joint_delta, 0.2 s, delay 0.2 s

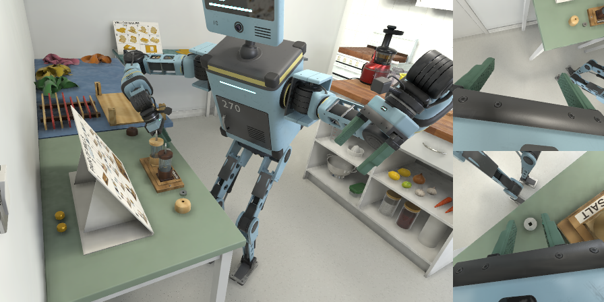R joints 106 68 -98 127 -74 70 -78, 315 -225 48, -33 38 -86, 76 65 -1, 43. L joints 117 67 -40 69 95 -115 -40, 497 527 390, 33 -39 -86, -76 -65 0, 110. Torso joints 402. Base. Camera 1127 622 678, -73 -48 -49, -60 80 11

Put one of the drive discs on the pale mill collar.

R504494478495491486493500 L497501500501501502500500 T501 B500500500
